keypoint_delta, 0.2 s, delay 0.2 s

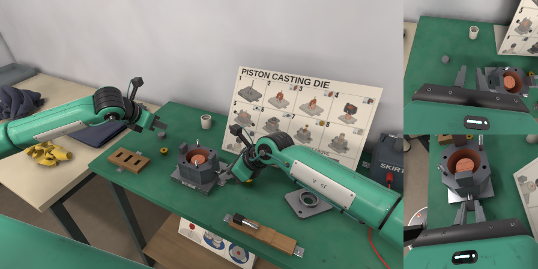R 24 570 533, -56 75 34, 52 0 85, 19. L -178 473 678, 43 73 52, 77 0 -64, 23. Base. Camera 622, -5 61 79, 100 9 0

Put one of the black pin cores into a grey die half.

R492501505509498517489498485 L500500500504500497497500503 B500500500
